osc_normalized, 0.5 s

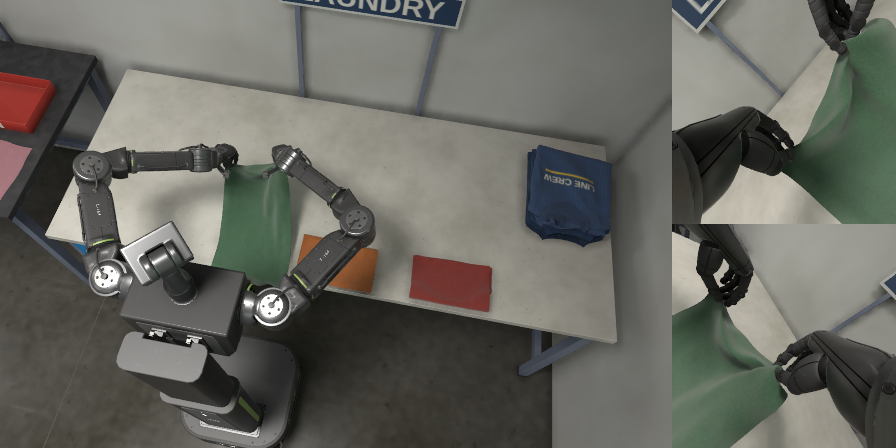R 602 -86 1047, 7 5 -100, 86 50 9, 0, tips 13 42 101, 22 52 106, 3 41 102, -11 42 102, -23 43 92. L 592 78 1017, 8 -2 -100, -97 24 -9, 0, tips 15 -37 101, 19 -51 106, 3 -49 104, -10 -44 103, -23 -45 92. Base. Camera -289 -410 2467, 45 6 -89, 18 -98 2

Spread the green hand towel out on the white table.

[0.183, -0.007, -0.234, 0.000, 0.000, 0.000, 1.00, 0.000, 0.000, 0.000, 0.000, 0.000, 0.000, 0.000, 0.000, 0.000, 0.000, 0.000, 0.000, 0.000, 0.000, 0.000, 0.144, 0.010, -0.201, 0.000, 0.000, 0.000, 1.00, 0.000, 0.000, 0.000, 0.000, 0.000, 0.000, 0.000, 0.000, 0.000, 0.000, 0.000, 0.000, 0.000, 0.000, 0.000, 0.000, 0.000, 0.000]
